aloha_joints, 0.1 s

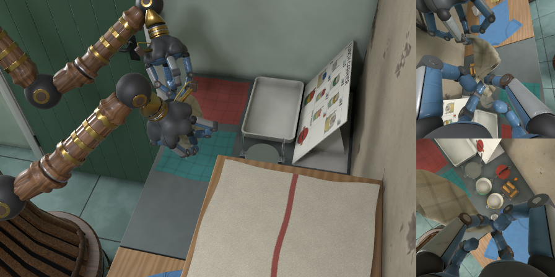R joints 7 35 -33 94 22 -96 121, 795 6 1189, 37 24 -90, 9 -97 -22, 0, tips 0 -2 173, 34 0 132, 1 15 179, -34 0 132. L joints -30 31 55 105 25 -116 18, 728 168 1210, 34 -65 -68, -89 -45 -1, 0, tips 0 6 176, 34 0 132, -1 -12 178, -34 0 132. Torso joints 621. Base. Camera 999 -806 2155, -13 65 -75, 99 13 -6
[-0.524, 0.533, 0.952, 1.836, 0.438, -2.023, 0.309, 0.00, 0.000, 0.006, 0.176, 0.034, 0.000, 0.132, -0.001, -0.012, 0.178, -0.034, 0.000, 0.132, 0.122, 0.618, -0.582, 1.643, 0.378, -1.678, 2.104, 0.00, 0.000, -0.002, 0.173, 0.034, 0.000, 0.132, 0.001, 0.015, 0.179, -0.034, 0.000, 0.132, 0.621, 0.000, 0.000, 0.000]

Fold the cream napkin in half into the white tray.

[-0.351, 0.475, 0.704, 1.837, 0.547, -2.015, 0.415, 0.00, 0.000, -0.001, 0.172, 0.034, 0.000, 0.132, 0.000, 0.000, 0.171, -0.035, 0.000, 0.132, 0.133, 0.616, -0.584, 1.629, 0.403, -1.672, 2.058, 0.00, 0.000, 0.003, 0.170, 0.034, 0.000, 0.132, 0.000, 0.004, 0.172, -0.034, 0.000, 0.132, 0.621, 0.000, 0.000, 0.000]
